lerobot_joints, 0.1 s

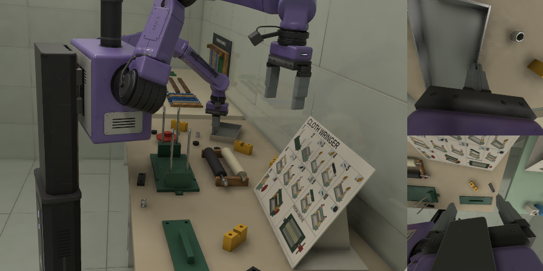R joints 160 -17 -64 105 56 -99 -36, 325 -488 388, 0 0 -100, 0 -100 0, 94. L joints 109 23 18 62 -15 -61 73, 616 338 23, 0 0 -100, -78 63 0, 2. Torso joints 757. Base. Camera -276 -1257 605, 44 84 -32, 90 -44 8
{"right_j1.pos": 160.2, "right_j2.pos": -17.2, "right_j3.pos": -64.1, "right_j4.pos": 105.1, "right_j5.pos": 55.7, "right_j6.pos": -98.7, "right_j7.pos": -36.0, "right_grip.pos": 100, "left_j1.pos": 109.2, "left_j2.pos": 22.7, "left_j3.pos": 18.5, "left_j4.pos": 61.7, "left_j5.pos": -15.5, "left_j6.pos": -61.4, "left_j7.pos": 73.0, "left_grip.pos": 3, "t1.pos": 756.8, "forward.pos": 0.0, "left.pos": 0.0, "turn_left.pos": 0.0}

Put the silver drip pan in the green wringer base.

{"right_j1.pos": 160.1, "right_j2.pos": -17.2, "right_j3.pos": -64.1, "right_j4.pos": 105.0, "right_j5.pos": 55.8, "right_j6.pos": -98.8, "right_j7.pos": -36.0, "right_grip.pos": 100, "left_j1.pos": 109.7, "left_j2.pos": 22.7, "left_j3.pos": 18.3, "left_j4.pos": 62.1, "left_j5.pos": -15.5, "left_j6.pos": -61.4, "left_j7.pos": 73.3, "left_grip.pos": 0, "t1.pos": 756.7, "forward.pos": 0.0, "left.pos": 0.0, "turn_left.pos": 0.0}
